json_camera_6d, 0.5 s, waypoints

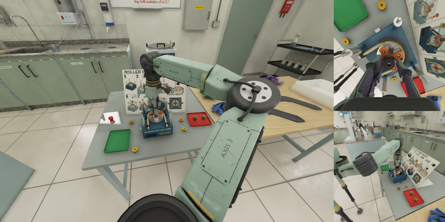R -62 -14 608, 0 76 65, 33 -61 72, 36. Base. Camera 1312, 0 -76 -65
{"arm": {"position": [-0.062, -0.014, 0.608], "rotation": [-0.944, -0.213, 0.252, 0.330, -0.611, 0.720], "gripper": 0.036}, "base": [0.000, 0.000, 0.000]}

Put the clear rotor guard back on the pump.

{"arm": {"position": [-0.086, -0.048, 0.585], "rotation": [-0.944, -0.212, 0.253, 0.330, -0.609, 0.721], "gripper": 0.043}, "base": [0.000, 0.000, 0.000]}
